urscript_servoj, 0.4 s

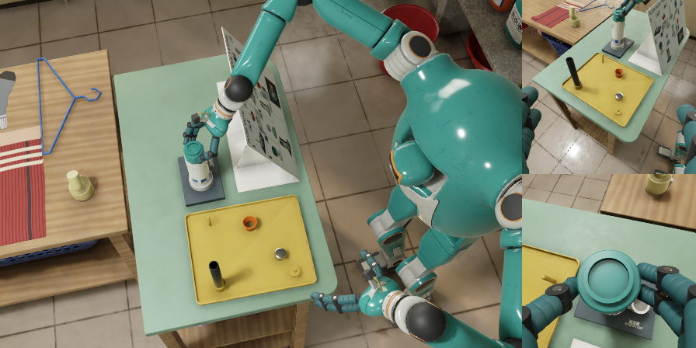R joints 113 81 -122 101 -110 29 -33, 599 -363 197, 64 4 -77, 6 -100 0, 49, tips 0 -34 145, 12 33 147, -12 32 147. L joints 52 64 -3 107 -72 82 -115, 464 190 384, 26 -77 -59, -95 -30 -4, 126, tips 0 75 145, 12 -74 147, -12 -74 147. Torso joints 478. Base. Camera 775 521 1660, -18 -44 -88, -90 44 -3
servoj([1.9742, 1.4093, -2.1330, 1.7635, -1.9230, 0.5072, -0.5809]) # right
rq_move(156) # right
set_thumb([0.000, -0.034, 0.145]) # right
set_index([0.012, 0.033, 0.147]) # right
set_middle([-0.012, 0.032, 0.147]) # right
servoj([0.9160, 1.1142, -0.0568, 1.8760, -1.2591, 1.4262, -2.0021]) # left
rq_move(0) # left
set_thumb([0.000, 0.075, 0.145]) # left
set_index([0.012, -0.074, 0.147]) # left
set_middle([-0.012, -0.074, 0.147]) # left
set_torso([0.478])
set_base([0.000, 0.000, 0.0000])

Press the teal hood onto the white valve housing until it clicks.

servoj([1.9751, 1.4079, -2.1325, 1.7599, -1.9174, 0.5060, -0.5858]) # right
rq_move(127) # right
set_thumb([0.000, -0.043, 0.145]) # right
set_index([0.012, 0.043, 0.147]) # right
set_middle([-0.012, 0.042, 0.147]) # right
servoj([0.9149, 1.1129, -0.0584, 1.8749, -1.2599, 1.4260, -2.0031]) # left
